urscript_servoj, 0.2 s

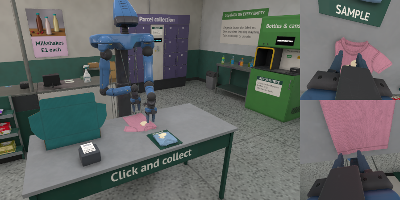R joints -49 -14 119 1 -102 49, 258 -3 68, 2 5 -100, 1 -100 -5, 43. L joints -23 25 72 3 -94 24, 549 5 67, 2 -6 -100, 0 -100 6, 44. Torso joints 762. Base. Camera 1941 -712 830, -84 43 -34, 46 89 -1
servoj([-0.8578, -0.2427, 2.0758, 0.0200, -1.7818, 0.8561]) # right
rq_move(137) # right
servoj([-0.4029, 0.4277, 1.2584, 0.0487, -1.6409, 0.4125]) # left
rq_move(136) # left
set_torso([0.762])
set_base([0.000, 0.000, 0.0000])

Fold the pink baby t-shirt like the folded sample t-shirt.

servoj([-0.7777, -0.3106, 2.1326, 0.0052, -1.7794, 0.7720]) # right
servoj([-0.4844, 0.4871, 1.1685, 0.0106, -1.6155, 0.4896]) # left
set_base([0.000, 0.000, 0.0001])
